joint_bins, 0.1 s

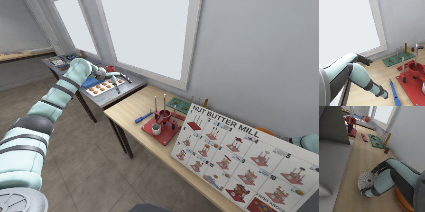R joints 32 61 -25 73 128 -77 -10, 498 -358 877, -24 34 -91, 82 57 0, 33, tips 12 7 105, 13 68 105, 5 37 55. L joints 52 65 -16 73 122 -81 22, 596 349 1109, 1 -50 -86, -95 26 -17, 81, tips 13 9 103, 20 -87 105, 5 -88 106. Torso joints 272. Base. Head 14 35. Camera 129 21 1409, 74 20 -65, 24 -97 -2

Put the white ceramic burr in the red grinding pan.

128 128 128 127 129 128 128 58 128 128 128 128 128 128 128 128 128 128 128 128 128 128 128 128 255 128 128 128 128 128 128 128 128 128 128 128 128 128 128 128
